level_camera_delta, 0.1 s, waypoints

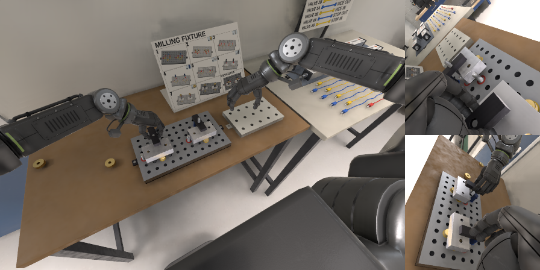R 133 387 414, 0 100 0, -100 0 -3, 63, tips 13 2 104, 18 77 105, 3 77 105, -11 77 102, -24 79 90. L -170 487 373, 0 100 0, -93 0 -38, 20, tips 13 -22 104, 18 -55 105, 3 -54 105, -10 -53 103, -23 -52 91. Base. Camera 583, 0 79 61, 100 0 0

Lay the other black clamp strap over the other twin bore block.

R500500500500501501499t499501500i500500500m500501500r500500500 L499508500500500500485t499481494i499511497m500505498r500504499l500500500 B500500500
